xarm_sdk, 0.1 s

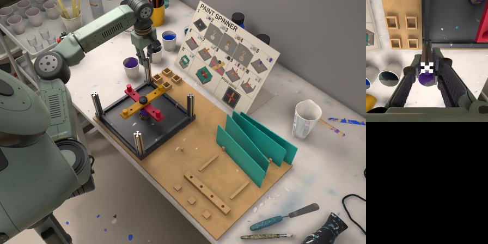R 712 315 156, 0 -1 -100, -100 -9 0, 19. Camera 146 -634 1195, 37 48 -80, 78 -62 -1
arm.set_servo_cartesian([711.8, 314.9, 156.0, 179.8, -0.3, -84.9])
arm.set_gripper_position(137)

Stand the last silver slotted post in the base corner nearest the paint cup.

arm.set_servo_cartesian([711.9, 314.8, 144.6, 179.8, -0.3, -84.9])
arm.set_gripper_position(81)
